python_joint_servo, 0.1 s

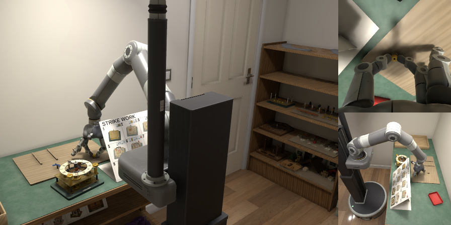R joints 18 53 24 95 -39 41 -34, 654 11 38, 5 5 -100, 72 69 7, 12, tips 0 -20 176, 30 103 173, 0 16 178, -30 95 176. Torso joints 851. Base. Camera -746 699 842, 71 -61 -35, -65 -76 3
arm.servo_j([0.310, 0.930, 0.416, 1.652, -0.687, 0.715, -0.593])
arm.gripper.move(0.012)
arm.move_thumb(0.000, -0.020, 0.176)
arm.move_index(0.030, 0.103, 0.173)
arm.move_middle(0.000, 0.016, 0.178)
arm.move_ring(-0.030, 0.095, 0.176)
torso.move(0.851)
base.move(0.000, 0.000, 0.000)

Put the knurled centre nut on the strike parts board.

arm.servo_j([0.310, 0.929, 0.416, 1.654, -0.687, 0.714, -0.592])
arm.gripper.move(0.000)
arm.move_thumb(0.000, -0.012, 0.173)
arm.move_index(0.030, 0.106, 0.171)
arm.move_middle(0.000, 0.006, 0.175)
